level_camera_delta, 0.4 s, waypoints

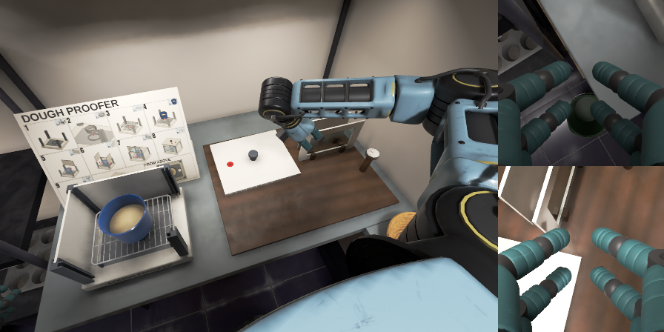R 165 466 467, 50 81 31, 54 -1 -84, 16, tips 18 -16 131, 19 16 131, -19 16 131, -19 -16 131. L -522 569 82, 9 87 48, 97 3 -24, 16, tips 19 16 131, 19 -16 131, -19 -16 131, -19 16 131. Base. Head -32 52. Camera 659, 0 79 62, 100 0 0

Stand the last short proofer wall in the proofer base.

R593501640496529511501t500500499i500500499m500501499r500499500 L500500500500500500501t500500500i500499500m500500500r500501500 B500500500 E501500
